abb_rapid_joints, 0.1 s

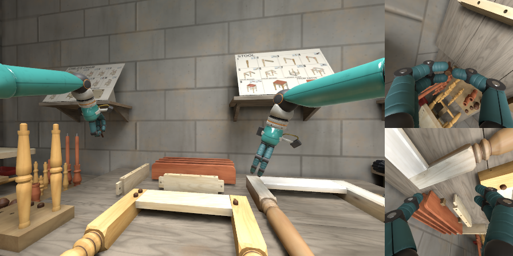R joints 111 42 -75 49 97 -67 -130, 735 -113 824, 25 26 -93, -92 36 -14, 98, tips 0 -58 145, 12 56 147, -12 57 147. L joints 89 71 -32 49 62 -68 22, 734 572 934, 59 19 -79, -69 -40 -61, 6, tips 0 14 129, 12 -9 130, -12 -9 131. Torso joints 367. Base. Head 12 0. Camera 181 19 961, 98 21 -1, 21 -98 0
T_ROB_R: MoveAbsJ [110.6,41.6,-75.2,48.8,96.7,-66.7,-130.0], vmax, fine, tool0;
T_ROB_R: g_MoveTo 97.5;
T_ROB_R: Set_thumb [0.0,-58.2,145.3];
T_ROB_R: Set_index [11.5,56.2,147.0];
T_ROB_R: Set_middle [-11.5,56.7,146.9];
T_ROB_L: MoveAbsJ [89.2,71.3,-31.9,48.8,62.2,-68.5,22.0], vmax, fine, tool0;
T_ROB_L: g_MoveTo 5.7;
T_ROB_L: Set_thumb [0.0,13.7,129.1];
T_ROB_L: Set_index [11.5,-9.2,130.5];
T_ROB_L: Set_middle [-11.5,-9.0,130.6];
Set_torso [366.5];
Set_base [0.0,0.0,0.0];
Set_head [12.1,0.4];

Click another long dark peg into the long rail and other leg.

T_ROB_R: MoveAbsJ [110.6,41.5,-75.1,48.2,96.8,-66.8,-130.5], vmax, fine, tool0;
T_ROB_R: g_MoveTo 98.6;
T_ROB_R: Set_thumb [0.0,-58.6,145.2];
T_ROB_R: Set_index [11.5,56.5,147.0];
T_ROB_R: Set_middle [-11.5,57.1,146.9];
T_ROB_L: MoveAbsJ [93.1,66.5,-34.2,48.1,58.9,-67.3,16.7], vmax, fine, tool0;
T_ROB_L: g_MoveTo 1.8;
T_ROB_L: Set_thumb [0.0,11.3,127.7];
T_ROB_L: Set_index [11.5,-7.4,129.7];
T_ROB_L: Set_middle [-11.5,-7.2,129.8];
